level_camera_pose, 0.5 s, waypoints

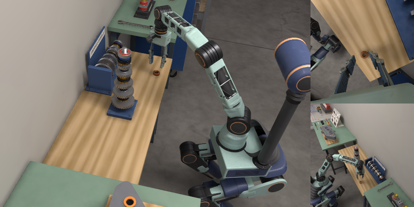R 105 1039 1443, -1 100 -3, -88 1 47, 53. Base. Camera 1136, 6 68 73, 100 -9 0
R526760611499600497412501547053 B500500500

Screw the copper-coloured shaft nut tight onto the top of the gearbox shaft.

R527767616500600500410500543053
